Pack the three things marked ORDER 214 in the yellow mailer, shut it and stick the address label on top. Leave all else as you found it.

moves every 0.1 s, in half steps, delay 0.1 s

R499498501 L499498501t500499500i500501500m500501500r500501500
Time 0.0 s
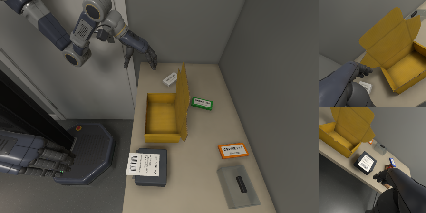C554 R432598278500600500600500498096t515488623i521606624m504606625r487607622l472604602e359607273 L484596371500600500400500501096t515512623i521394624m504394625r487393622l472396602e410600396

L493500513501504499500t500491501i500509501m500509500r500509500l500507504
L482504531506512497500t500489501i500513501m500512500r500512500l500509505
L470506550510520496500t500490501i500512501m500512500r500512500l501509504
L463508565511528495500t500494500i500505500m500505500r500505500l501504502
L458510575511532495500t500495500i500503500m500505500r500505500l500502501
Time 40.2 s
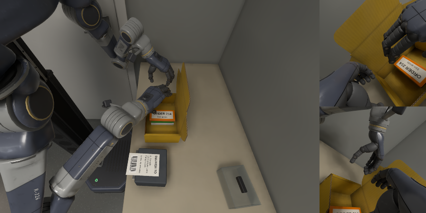C554 R504617341540585536539450577072t515503624i521590626m503590626r488591622l473591608e434614243 L506617371500600500402500521058t515489624i521417626m504417626r488416621l473414609e452623421

R507498499 L506498500 B495501500
R510500499 L510500499 B494501500
R513500499 L513500499 B493501500
R513500499 L513498499 B493501500
R514500498 L514498498 B492502500
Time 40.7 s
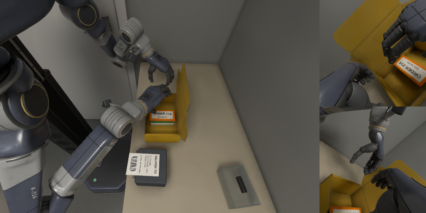C554 R504617341540585536538450577072t515503624i521590626m503590626r488591622l473591608e433614243 L505617371500600500402500521058t515489624i521417626m504417626r488416621l473414609e451622422

R516500496 L516500496 B491502500
R517498498 L516500496 B490502500
R517498498e514504506 L517498498 B490502500
R520500495 L520498498 B489502499
R521500496 L521500496 B488502499
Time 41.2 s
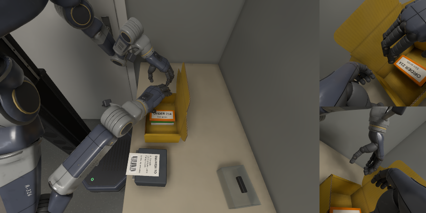C554 R504617341540585536538450577072t515503624i521590626m503590626r488591622l473591608e432615245 L505617372500600500402500521058t515489624i521417626m504417626r488416621l473414609e450620424

R521498496 L523500495 B487502500
R523498495 L524498496 B487502500
R526500495 L524498496 B487502500
R527500497 L526500495 B486503500
R527498497 L527500497 B485503500
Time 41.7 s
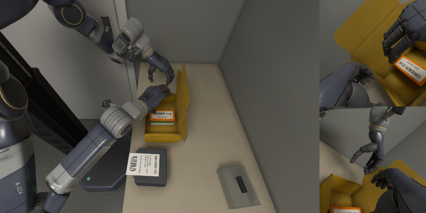C554 R504617341540585535539450577072t515503624i521590626m503590626r488591622l473591608e430613245 L505617371500600500402500521058t515489624i521417626m504417626r488416621l473414609e448618425

R527498497 L527498497 B485503500
R528498495 L527498497 B485503500
R528500495 L528498495 B484503500
R528500495 L530498494e523484503 B484503499
R530498494 L528498495e521484505 B484503499
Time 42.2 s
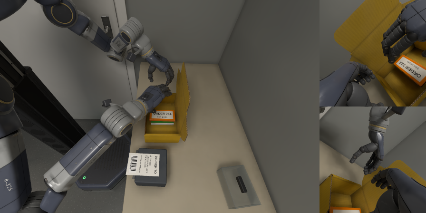C554 R504617342540585535539450577072t515503624i521590626m503590626r488591622l473591608e428611246 L505617372499600500402500521058t515489624i521417626m504417626r488416621l473414609e445615427

R531498495 L530500497 B484503500
R530500497 L531500495 B483503500
R531498495 L531498495 B483503500
R530498494 L531498495 B483503500
R530498494 L530500497500498500500 B484503500
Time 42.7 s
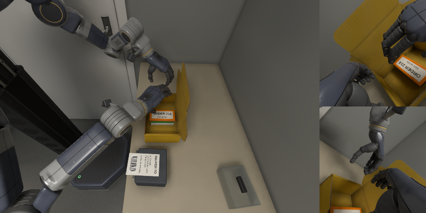C554 R504617341540585535539450577072t515503624i521590626m503590626r488591622l473591608e426608246 L505617371499600500402500521058t515489624i521417626m504417626r488416621l473414609e442611428

R531500495 L531498495 B484503500
R531500495 L531498495 B484503500
R530500497 L530500494 B483503499
R528498495 L528498495 B483503499
R528498495 L527498497 B484503500
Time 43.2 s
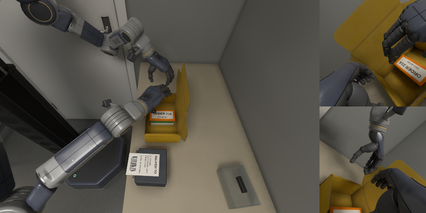C554 R504617341540585535539450577072t515503624i521590626m503590626r488591622l473591608e423604248 L505617372499600500402499520058t515489624i521417626m504417626r488416621l473414609e438608428

R528498495 L530498497 B485503500
R530500497500498500500 L530500497 B485503500
R530498497 L528500495 B485503500
R526498495 L526498495e516484499 B485503500
R524498496 L523496495 B486502500
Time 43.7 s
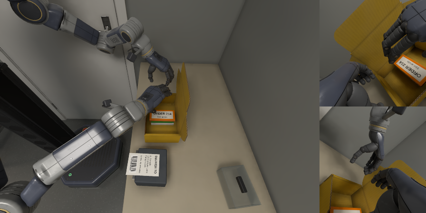C554 R504617342539585536538450578072t515503624i521590626m503590626r488591622l473591608e420601251 L505617372499600500402499520058t515489624i521417626m504417626r488416621l473414609e434605428

R524498496 L524498496 B486502500
R524498496 L524500496 B487502500
R523498495 L523498498 B487503499
R520500498e517490503 L520498498 B488502499
R520500498 L520498498 B489502500
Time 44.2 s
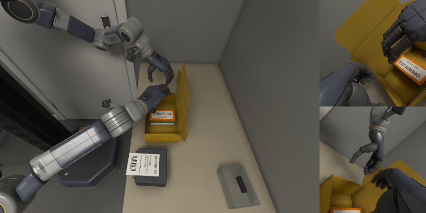C554 R504617342539585536538450577072t515503624i521590626m503590626r488591622l473591608e416600254 L505617372499600500402499521058t515489624i521417626m504417626r488416621l473414609e431601428

R518498496 L518498496 B490502500
R518498496 L518500496 B490502500
R516498499 L516500499 B491502500
R513498499 L513498499 B492502500
R511498497 L513498499 B493501500
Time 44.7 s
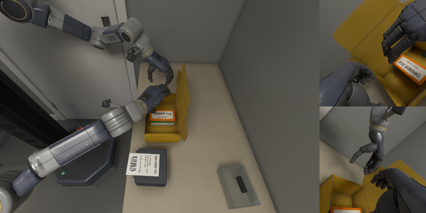C554 R504617342539585536538450577072t515503624i521590626m503590626r488591622l473591608e414598256 L505617372499600500402499521058t515489624i521417626m504417626r488416621l473414609e428598427

R510500499 L511498497 B493501500
R510500499 L509498497 B494501500
R507498499 L507498499 B495501500
R506498500 L506498500 B496501500
R504498499 L504500499 B497501500
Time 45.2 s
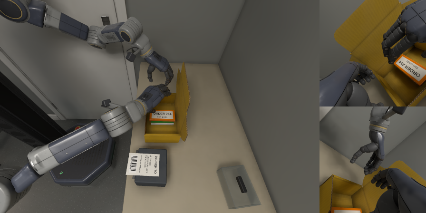C554 R503617342539585536538450577072t515503624i521590626m503590626r488591622l473591608e413598259 L505617372499600500402499521058t515489624i521417626m504417626r488416621l473414609e426597426

R503498500 L503500500 B498500500
B498500500
hold
R497498500
hold
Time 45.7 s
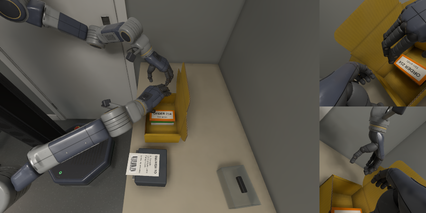C554 R503617342539585536538450577072t515503624i521590626m503590626r488591622l473591608e412598259 L504617372499600500402499521058t515489624i521417626m504417626r488416621l473414609e425596426

hold
hold
L497496500
R497496500e506504500 Le504502499
Re507508499 Le507508499
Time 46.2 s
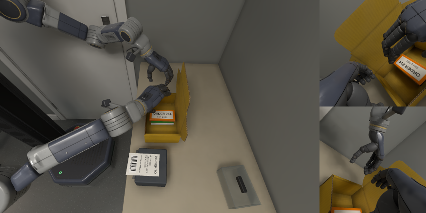C554 R503617342539585536538450577072t515503624i521590626m503590626r488591622l473591608e412598259 L504617372499600500402499521058t515489624i521417626m504417626r488416621l473414609e425596426

Re510510496 Le509512497
Re510512496 Le511512497
Re510514496 Le513514499
Re511516495 Le513516499
Re511516495 Le514516498
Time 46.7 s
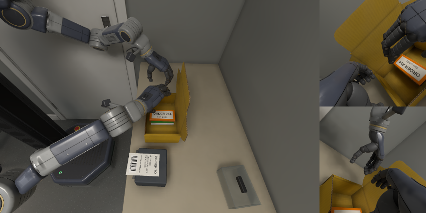C554 R503617342539585536538450577072t515503624i521590626m503590626r488591622l473591608e414601258 L504617372499600500402499521058t515489624i521417626m504417626r488416621l473414609e427600426

Re513516496 Le513516496
Re513516496 Le513516496
Re513518496 Le513516496
Re511518497 Le513516496
Re511518497 Le513516496
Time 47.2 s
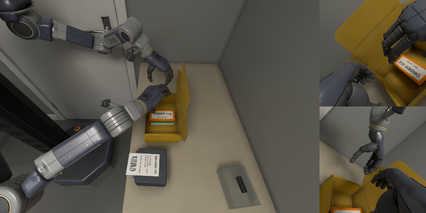C554 R503617342540585536538450577072t515503624i521590626m503590626r488591622l473591608e416606256 L504617372499600500402499521058t515489624i521417626m504417626r488416621l473414609e431605425

Re510516499 Le511514495
Re510514499 L499498501e510512496
Re508510500 Le507508496
R497500503e507508502 Le506508497
Re504506502 L497500500
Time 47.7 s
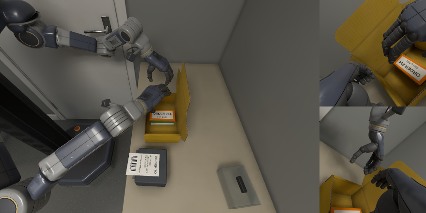C554 R503616342540585536538449577072t515503624i521590626m503590626r488591622l473591608e419609255 L504617372499600500402499521058t515489624i521417626m504417626r488416621l473414609e434608424

hold
hold
hold
hold
Re501520513 L499500501
Re501542527
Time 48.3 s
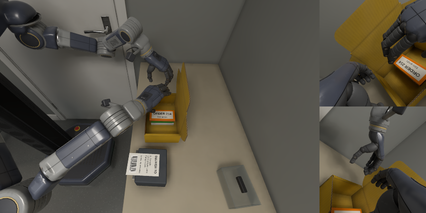C554 R503617342540585536538450577072t515503624i521590626m503590626r488591622l473591608e419610255 L504617372499600500402499521058t515489624i521417626m504417626r488416621l473414609e434609424

Re500552538
Re502552545
Re501550548
Re501546551
Re500540552
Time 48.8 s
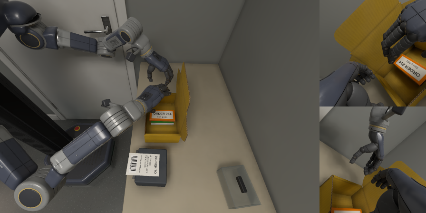C554 R503617342539585536538449577072t515503624i521590626m503590626r488591622l473591608e419623264 L504617372499600500402499521058t515489624i521417626m504417626r488416621l473414609e434609424

Re501534554
Re501532554
Re501528554
Re501522554
Re502512537
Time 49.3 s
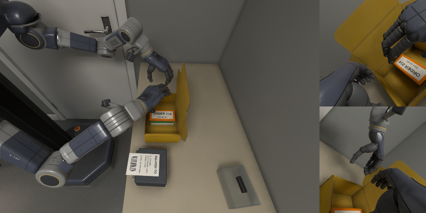C554 R503617342539585536538449577072t515503624i521590626m503590626r488591622l473591608e419633279 L504617372499600500402499521058t515489624i521417626m504417626r488416621l473414609e434609424

R497500500
hold
hold
hold
Le500506492
Le499518476
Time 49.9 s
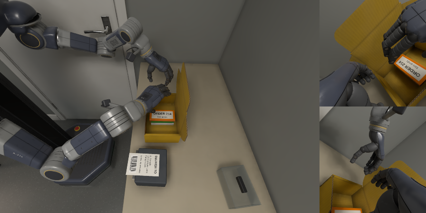C554 R503617342539585536538450577072t515503624i521590626m503590626r488591622l473591608e419635284 L504617372499600500402499521058t515489624i521417626m504417626r488416621l473414609e434609424

Le497528462
Le497528456
Le496526455
Le496524455
Le497516465
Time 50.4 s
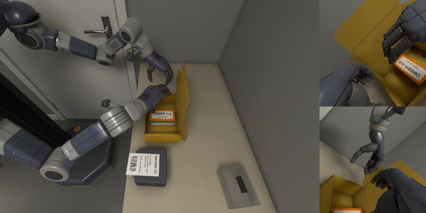C554 R503617342539585536538450577072t515503624i521590626m503590626r488591622l473591608e419635283 L504617372499600500402499521058t515489624i521417626m504417626r488416621l473414609e433616415

hold
hold
hold
R500482494504506496500t500492500i500509500m501509500r500509500l499508497 L500496517499502493500
R500464486512512492500t500485499i500516499m501517500r500513500l500510495 L500494535496504484500
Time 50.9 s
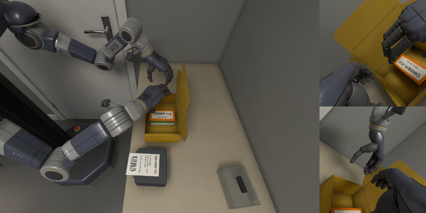C554 R503617342539585536538450577072t515503624i521590626m503590626r488591622l473591608e419635283 L504617372499600500402499521058t515489624i521417626m504417626r488416621l473414609e432618411

R502448479517518489500r500512500 L504492551494506476500
R506440475522522488500r500508500l500507496 L508490561491506470500
R509436472523524486500l499506497 L512488563490506469500
R511436471523524486500l498506497 L515488557491508467500
R515438472524524485500 L521486549491508467500
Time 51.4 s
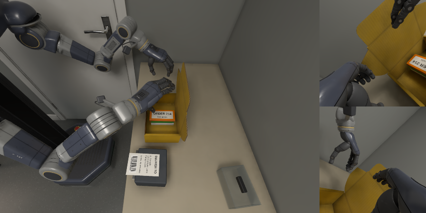C554 R506603336554573541544434560096t515488623i522606624m504606626r487606622l473600605e417637284 L508615385522597493406523525058t515489624i521417626m504417626r488416621l473414609e425628420

R519442474523524484500 L524486540490508469500
R525448474522524485500 L530482532490508469500
R533456474523526486500 L533480524488506467500
R554476476523524486500 L538480517488506467500
R570496481519520488500 L542476507490508466500
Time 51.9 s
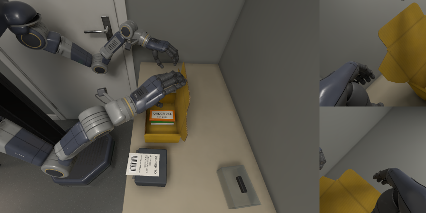C554 R513587328573556540545417533096t515488623i522606624m504607626r487606622l471604602e416639287 L517610395550585481420553528058t515489624i521417626m504417626r488416621l473414609e418635424

R564516486512512492500 L550474497490508469500
R547526494504506496500 L551474487488506470500
R524518499 L544474483489504474500
L533480485493504481500
L514488492497502489500
